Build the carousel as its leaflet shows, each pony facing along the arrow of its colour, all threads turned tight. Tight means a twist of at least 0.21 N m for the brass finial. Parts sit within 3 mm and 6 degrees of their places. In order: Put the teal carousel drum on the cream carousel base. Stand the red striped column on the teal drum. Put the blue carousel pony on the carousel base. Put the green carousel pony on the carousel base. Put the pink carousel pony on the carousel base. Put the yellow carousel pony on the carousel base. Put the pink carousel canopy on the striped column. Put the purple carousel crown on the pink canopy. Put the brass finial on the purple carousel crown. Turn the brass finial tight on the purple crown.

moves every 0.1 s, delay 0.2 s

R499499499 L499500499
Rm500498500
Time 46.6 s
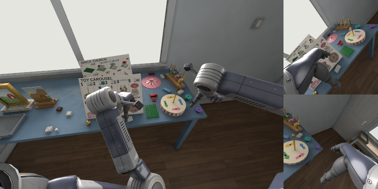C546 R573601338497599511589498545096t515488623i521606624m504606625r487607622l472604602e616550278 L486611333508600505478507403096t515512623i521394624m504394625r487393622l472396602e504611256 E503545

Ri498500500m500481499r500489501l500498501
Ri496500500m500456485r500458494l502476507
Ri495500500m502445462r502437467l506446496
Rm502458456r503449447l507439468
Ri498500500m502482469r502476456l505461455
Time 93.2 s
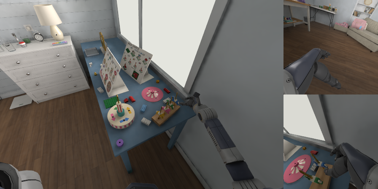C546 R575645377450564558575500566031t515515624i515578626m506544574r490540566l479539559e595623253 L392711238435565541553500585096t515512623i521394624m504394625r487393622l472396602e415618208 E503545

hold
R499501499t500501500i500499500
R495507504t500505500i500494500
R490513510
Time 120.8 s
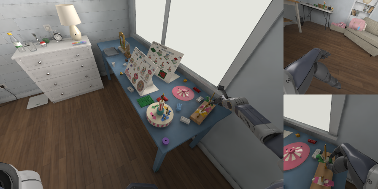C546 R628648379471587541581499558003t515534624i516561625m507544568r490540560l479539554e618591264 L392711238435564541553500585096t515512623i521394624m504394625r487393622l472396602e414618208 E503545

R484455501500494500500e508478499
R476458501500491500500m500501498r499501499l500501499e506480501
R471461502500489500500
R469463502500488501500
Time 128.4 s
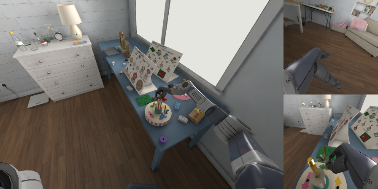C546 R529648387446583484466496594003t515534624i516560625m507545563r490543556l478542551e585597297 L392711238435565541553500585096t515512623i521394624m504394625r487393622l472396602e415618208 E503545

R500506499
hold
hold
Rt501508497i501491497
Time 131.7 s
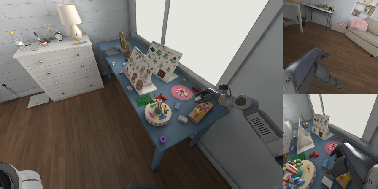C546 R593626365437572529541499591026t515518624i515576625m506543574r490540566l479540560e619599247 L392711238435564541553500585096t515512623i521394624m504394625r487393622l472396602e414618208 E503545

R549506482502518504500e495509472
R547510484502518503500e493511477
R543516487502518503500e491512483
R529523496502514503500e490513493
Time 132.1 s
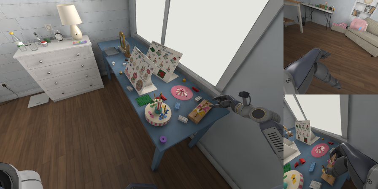C546 R612628359442568546562499579026t515518624i515576625m506543574r490540566l479540560e618602238 L392711238435564541553500585096t515512623i521394624m504394625r487393622l472396602e415618208 E503545

R514525505502510502500e491513503
R502522509501506500500
R496514508
R496506504
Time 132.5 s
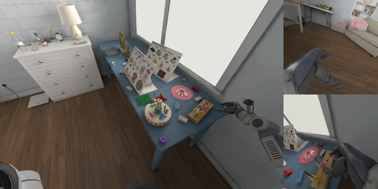C546 R623638359450564558575500566026t515518624i515576625m506543574r490540566l479540560e614607234 L392711238435564541553500585096t515512623i521394624m504394625r487393622l472396602e414618209 E503545

hold
R499499499500500500500
hold
hold
hold
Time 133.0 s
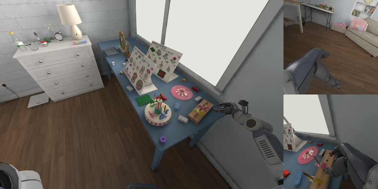C546 R622640360450564558576500565026t515518624i515576625m506543574r490540566l479540560e613609236 L392711238435564541553500585096t515512623i521394624m504394625r487393622l472396602e414618208 E503545

hold
R499499499
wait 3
R495506505t500505500i500496500
R490514511500499500500
R487518514i500496500
R488519514t500504500i500496500
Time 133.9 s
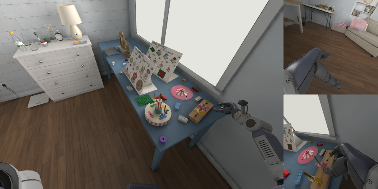C546 R621642362450564558576500565023t515521624i515574625m506543574r490540566l479540560e612610238 L392711238435564541553500585096t515512623i521394624m504394625r487393622l472396602e414618209 E503545

R489516512i500496500
R492511508500500500500t500503500i500496500
R495505503t500504500i500496500
Ri500496500e502497501
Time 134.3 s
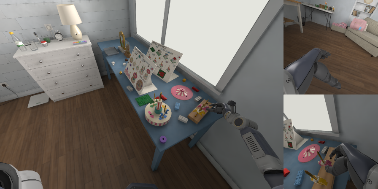C546 R616650368450564558575500566016t515525624i515570625m506543574r490540566l479540560e610612244 L392711238435565541553500585096t515512623i521394624m504394625r487393622l472396602e414618208 E503545

Rt500504500i500496500
Rt500504500i500496500
Rt500504500i500496500
Rt500504500i500496500
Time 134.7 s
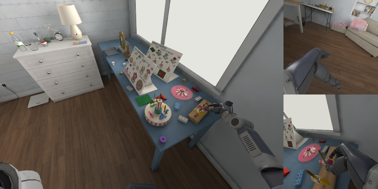C546 R615651368450564558575500566010t515529624i515566625m506543574r490540566l479540560e610611244 L392711238435564541553500585096t515512623i521394624m504394625r487393622l472396602e415618208 E503545

Rt500504500i500495500
Rt500504500i500495500
Rt500504500i501495500
Rt500501500i500498500
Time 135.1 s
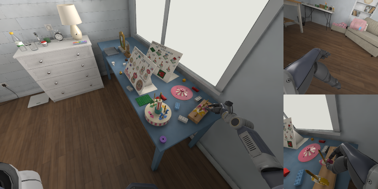C546 R615651368450564558575500566003t515534624i515560625m506543574r490540566l479540560e610611244 L392711238435564541553500585096t515512623i521394624m504394625r487393622l472396602e415618208 E503545

Rt500504498i501495498m500500499l500500499
Rt501509496i502491496m500500497r500500497l500500497
R500498500t501513495i502488495
R500494500m500500497r500500497
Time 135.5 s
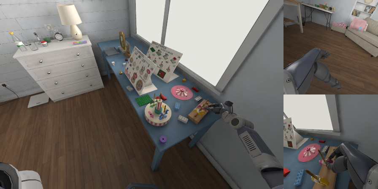C546 R615651368450564558575500566001t515534625i516559626m506543574r490540566l479540560e610611244 L392711238435564541553500585096t515512623i521394624m504394625r487393622l472396602e415618208 E503545

R500488499t501512497m500500497r500500497l501501498
R498478499m500500497l501501498
R496469499500501500500m500500497r500500497l501501498
R491461500500502500500m500500497r500500497l500500498
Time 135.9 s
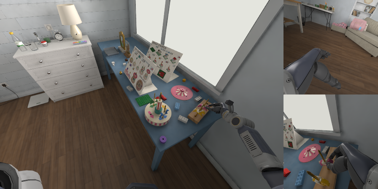C546 R615648368450564558575500566000t515536624i516558625m506544570r490540562l479540556e611611243 L392711238435564541553500585096t515512623i521394624m504394625r487393622l472396602e415618208 E503545

R485456502500503500500e504496503
R477455504500505500500t502512496m500500497r500501497l500500498e501497508
R471456505500507500500e498500514
R466458506500508500500m500500497l500501498
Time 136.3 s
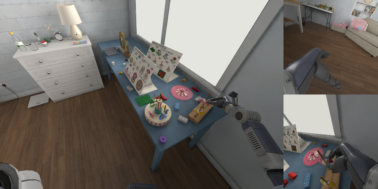C546 R611631369452565559578500563000t515536624i516558625m506544567r490540559l479540554e612609245 L392711238435564541553500585096t515512623i521394624m504394625r487393622l472396602e415618208 E503545

R463461506500508499500
R460463507500509500500m500501498r499501499
R459465506500509500500e496490536
R457467505499508500500e497485539
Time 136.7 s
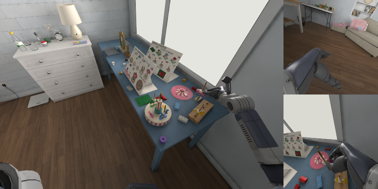C546 R598615372459565564584500554000t515536624i516558625m506544564r490541557l478541552e610610252 L392711238435564541553500585096t515512623i521394624m504394625r487393622l472396602e415618208 E503545

R456468502499507500500i502489497r500502499l500500499e494484541
R454471498e491485538
R454474494500502500500e489485534
R454480488500498499500e489489526
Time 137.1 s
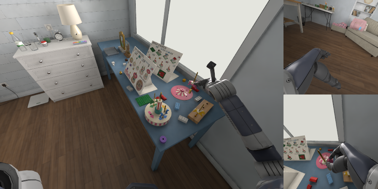C546 R578599374468566568590500543000t515536624i516558625m506545563r490543556l478542551e607603272 L392711238435565541553500585096t515512623i521394624m504394625r487393622l472396602e415618208 E503545

R455486482500494499500e491493518
R457494476499490500500e494500508
R459502472499487500500e495506500
R460511471499487500500e495511495
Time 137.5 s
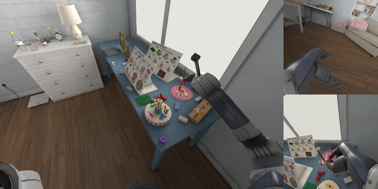C546 R558591368465566566588499547000t515536624i516558626m506545563r490543556l478541551e603600280 L393711238435565541553500585096t515512623i521394624m504394625r487393622l472396602e415618208 E503545

R461518474500489500500e493513495
R462526481500494500500
R463532489499500500500
R466538497499506500500e474514509
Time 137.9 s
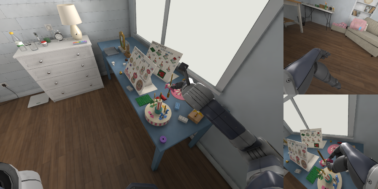C546 R540597357454566559579500561000t515536624i516558626m506545563r490543556l478541551e599606279 L392711238435565541553500585096t515512623i521394624m504394625r487393622l472396602e415618208 E503545

R470542503499510499500e471513511
R476544505500511499500e471514508
R480544506500510500500e474513505
R486541505500508500500e480511501
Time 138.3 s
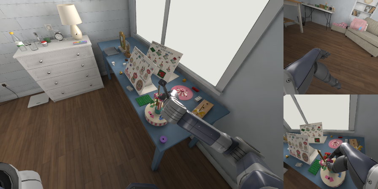C546 R526615356461568562585500553000t515536624i516558626m506545563r490543556l478541551e587612283 L393711238435565541553500585096t515512623i521394624m504394625r487393622l472396602e415618208 E503545

R491535502500506500500t503511496e486510497
R496527501e492508495
R498521500e497505495
R500515499
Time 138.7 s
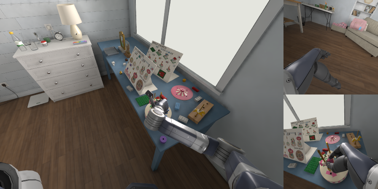C546 R521632359468568566590500543000t516536624i516558626m506545563r490543556l478541551e581616282 L393711238436565541553500585096t515512623i521394624m504394625r487393622l472396602e415618208 E503545

R501510499
R501507499
R501504499
R501502499
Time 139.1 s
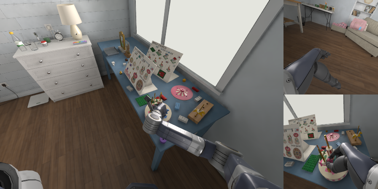C546 R520638359468568566590500543000t516536624i516558626m506545563r490543556l478541551e581618280 L393711238435565541553500585096t515512623i521394624m504394625r487393622l472396602e415618208 E503545

hold
R500499499500501500500
hold
hold
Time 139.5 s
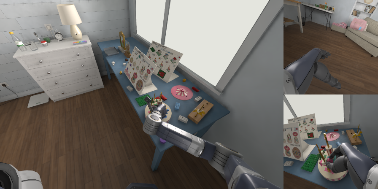C546 R520639359468568566590500543000t516536624i516558626m506545563r490543556l478541551e580618280 L393711238435565541553500585096t515512623i521394624m504394625r487393622l472396602e415618208 E503545

hold
hold
R501499499
hold
R501500498
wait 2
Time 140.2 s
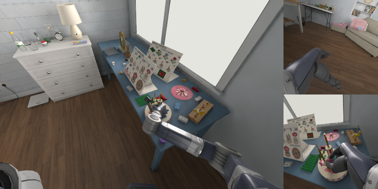C546 R521639359469568567590500543000t516536624i516558626m506545563r490543556l478541551e580618280 L393711238435565541553500585096t515512623i521394624m504394625r487393622l472396602e415618208 E503545

hold
R501500499501500500500
R501500499502501499500
R500501499503502498500
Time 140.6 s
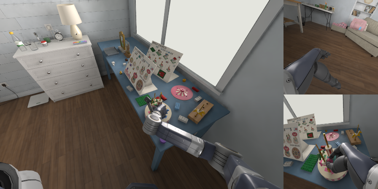C546 R521639359469568567590500543000t516536624i516558626m506545563r490543556l478541551e580618280 L393711238435565541553500585096t515512623i521394624m504394625r487393622l472396602e415618208 E503545

R500502499503502498500t501510497i502488495
R500502498502501498500
R500501498502501499500
hold
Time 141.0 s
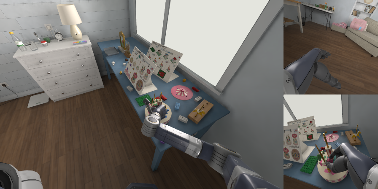C546 R521640359472566570591496541000t516536624i517558625m506545563r490543556l478541551e580619280 L393711238435565541553500585096t515512623i521394624m504394625r487393622l472396602e415618208 E503545

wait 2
R501499499
R501499499499500501500
R501501498
R500502498499499501500
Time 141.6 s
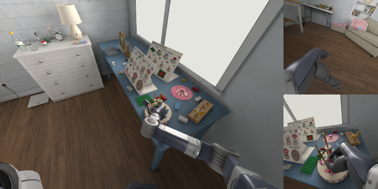C546 R521640359473565571592495540001t516536624i517557625m506545563r490543556l478541551e579619280 L393711238435565541553500585096t515512623i521394624m504394625r487393622l472396602e415618208 E503545

R500504499
R500504499500500501500
R500504499
R500504498
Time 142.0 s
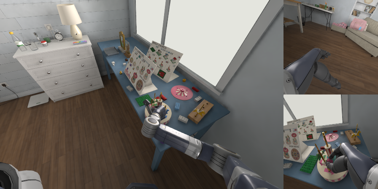C546 R521641359471566570591497541001t516536624i517557625m506545563r490543556l478541551e579619279 L393711238435565541553500585096t515512623i521394624m504394625r487393622l472396602e415618208 E503545

hold
hold
hold
R500500500e502497503
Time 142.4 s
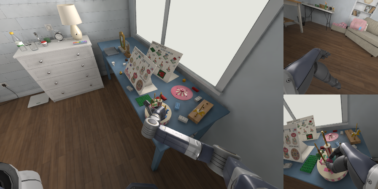C546 R521642359471565570591497540001t517535624i517557625m506545563r490543556l478541551e579620279 L393711238435565541553500585096t515512623i521394624m504394625r487393622l472396602e415618209 E503545

R500497500
R501495501500499501500
R501494500500497501500
R501495500499497501500
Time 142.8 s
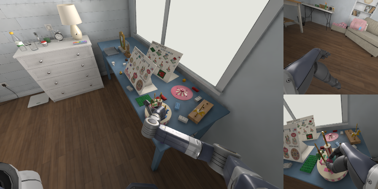C546 R521641359470565570591498541001t517535624i517557625m506545563r490543556l478541551e580619279 L393711238435565541553500585096t515512623i521394624m504394625r487393622l472396602e415618208 E503545

R501497500499498502500t501512496i501490497
hold
hold
hold
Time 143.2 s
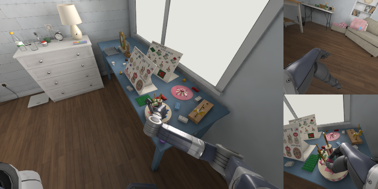C546 R520640359467566568590500544001t516536624i517558625m506545563r490543556l478541551e581619279 L393711238435565541553500585096t515512623i521394624m504394625r487393622l472396602e415618208 E503545

R501499499501499500500
R501500498
R501501498500500501500
R500503499
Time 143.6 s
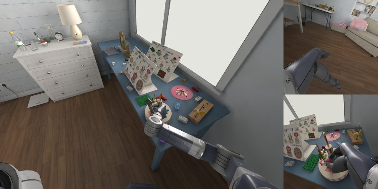C546 R521640359466565568589500545000t516536624i517558625m506545563r490543556l478541551e582619278 L393711238435565541553500585096t515512623i521394624m504394625r487393622l472396602e415618208 E503545

R501504499
R500505498
R500504499501500501500
R500504499
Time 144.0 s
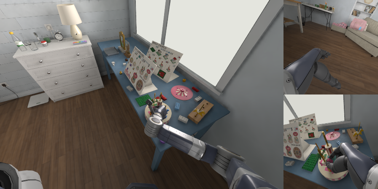C546 R521642359466565568590500545000t517536624i517558625m506545563r490543556l478541551e582620277 L393711238435565541553500585096t515512623i521394624m504394625r487393622l472396602e415618208 E503545

hold
hold
Rt499510497i501488496
hold
hold
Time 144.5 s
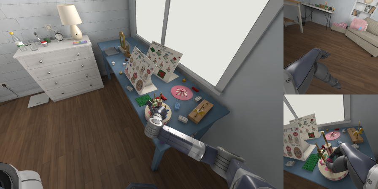C546 R521642359465564569590501545000t517536624i516558625m506545563r490543556l478541551e582620277 L393711238435565541553500585096t515512623i521394624m504394625r487393622l472396602e415618209 E503545

R501500500
R501498500
R500496500500501499500
R500494499
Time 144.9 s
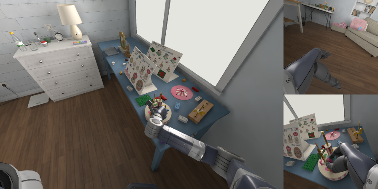C546 R521642359465564568589501545001t517536624i516558625m506545563r490543556l478541551e582620277 L393711238435565541553500585096t515512623i521394624m504394625r487393622l472396602e415618209 E503545

R501495499501502499500
hold
R500499499501501500500
hold
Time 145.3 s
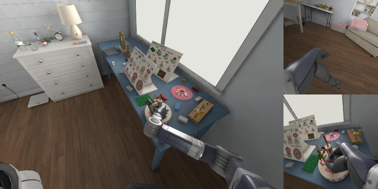C546 R521640359468564569590499543001t516536624i516558625m506545563r490543556l478541551e581620278 L393711238435565541553500585096t515512623i521394624m504394625r487393622l472396602e415618208 E503545

hold
R501499499
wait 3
R500500499501501500500
R500500500502501501500e501499502
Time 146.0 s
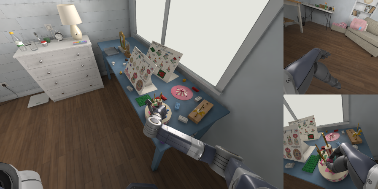C546 R521640359468564570591499542001t516536624i516558625m506545563r490543556l478541551e581620278 L393711238435565541553500585096t515512623i521394624m504394625r487393622l472396602e415618208 E503545

R500500500502500501500
R501501500502500501500
R500503499
R500504499
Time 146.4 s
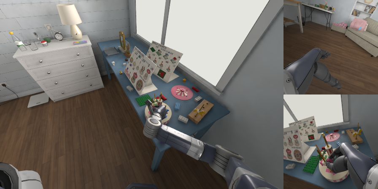C546 R521640359468562572591499542001t516536624i516558625m506545563r490543556l478541551e581619278 L393711238436565541553500585096t515512623i521394624m504394625r487393622l472396602e415618208 E503545

R500504499
R501503499
R501502499
Rt499511496
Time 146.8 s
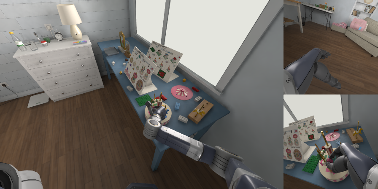C546 R521642359468561572591499542001t516536624i516558625m506545563r490543556l478541551e581620277 L393711238435565541553500585096t515512623i521394624m504394625r487393622l472396602e415618208 E503545

R500500499
hold
hold
R501505498
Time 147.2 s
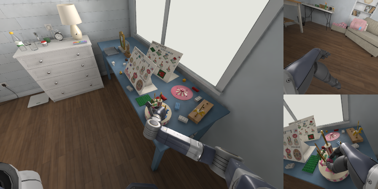C546 R521643359468561572591499542000t515536624i516558625m506545563r490543556l478541551e581620277 L393711238435565541553500585096t515512623i521394624m504394625r487393622l472396602e415618208 E503545

R501510497501501500500
R501512497
R500511497501500501500
R501506498
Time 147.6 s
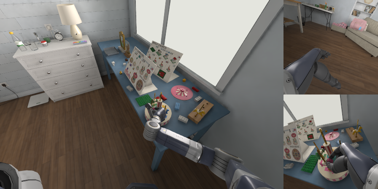C546 R521646359468561573591499541000t515536624i516558625m506545563r490543556l478541551e580621276 L393711238435565541553500585096t515512623i521394624m504394625r487393622l472396602e415618208 E503545

R501502499
R500500499
hold
Rt500508498i501491497
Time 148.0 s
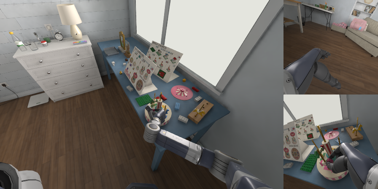C546 R521648359468560573591499541000t515536624i516558625m506545563r490543556l478541551e580622274 L393711238435565541553500585096t515512623i521394624m504394625r487393622l472396602e415618208 E503545

Rt500503499i500497499
Rt500499500i500501500
Rt500498500i500502500
Rt500497500i500503500
Rt500496500i499504500
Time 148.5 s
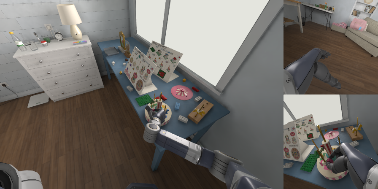C546 R521648359468560573591500541003t515534624i516560626m506545563r490543556l478541551e580622274 L393711238435565541553500585096t515512623i521394624m504394625r487393622l472396602e415618208 E503545

Rt500488500i499512500m500498503r500498504l500499504
Rt500487501i499514500m500499507l500499503
Rm500500506r500498507l501498506
Rt500494500i500505500m500500506l501500503
